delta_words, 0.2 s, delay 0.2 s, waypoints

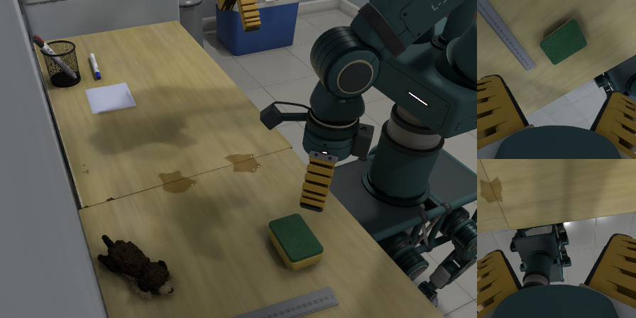R 11 386 932, 0 100 0, -44 0 90, 87. L 138 446 487, 0 100 0, 33 0 94, 87. Camera 1381, 2 64 77, 100 -3 0

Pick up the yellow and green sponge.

R right 0 L left 4 down 28 away 4 cw 17 open 1
